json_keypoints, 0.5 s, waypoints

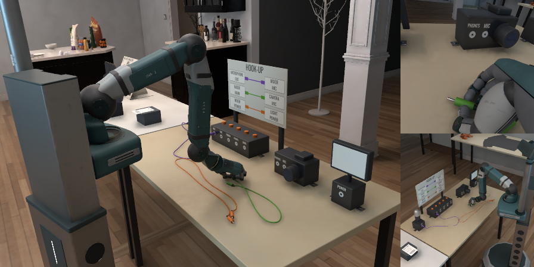R 519 -150 -2, 45 29 -85, 54 -84 0, 3, tips 17 32 106, 19 57 108, 6 43 74. Base. Camera -491 -945 672, 68 65 -35, 67 -74 -6
{"arm": {"points": [465.0, -184.8, 99.3, 512.7, -140.8, -2.3, 524.9, -160.0, -2.4], "thumb": [17.4, 32.3, 106.5], "index": [18.8, 56.6, 107.8], "middle": [6.4, 43.5, 74.2]}, "base": [0.0, 0.0, 0.000]}

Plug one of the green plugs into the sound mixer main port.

{"arm": {"points": [465.0, -184.5, 110.5, 513.6, -141.9, 8.9, 524.2, -158.9, 8.9], "thumb": [18.7, 41.6, 102.2], "index": [20.2, 49.3, 103.8], "middle": [6.4, 43.6, 68.8]}, "base": [-0.1, 0.0, 0.000]}
